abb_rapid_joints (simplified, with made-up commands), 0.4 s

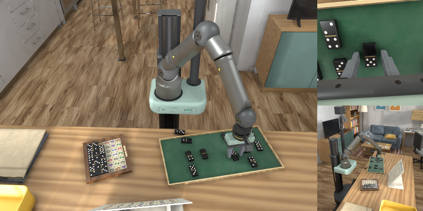R joints -42 35 -8 99 6 46 17, 473 308 27, 0 0 -100, 23 -97 0, 41. Torso joints 409. Base. Camera 1161 41 912, -75 -7 -66, -7 100 -3
MoveAbsJ [-41.8,34.6,-8.4,99.5,6.2,46.5,17.4], v10, fine, tool0;
g_MoveTo 41.1;
Set_torso [409.4];
Set_base [0.0,0.0,0.0];

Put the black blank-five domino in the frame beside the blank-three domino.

g_MoveTo 16.1;
